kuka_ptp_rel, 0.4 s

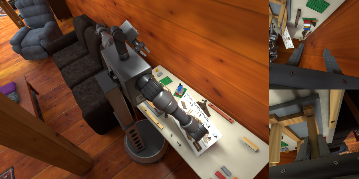R joints 27 43 -95 122 -21 -33 27, 186 -74 880, -4 64 -76, -100 -6 0, 21. L joints 54 87 -85 110 -23 30 42, 406 386 1079, 29 -77 -57, 95 30 7, 49. Torso joints 921. Base. Camera -173 -739 2105, 19 61 -77, 85 -50 -19

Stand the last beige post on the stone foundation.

R: PTP_REL {A1 -0.65, A2 -0.25, A3 0.08, A4 -1.58, A5 0.71, A6 1.02, A7 -1.16}
R: GRIP(0.0)
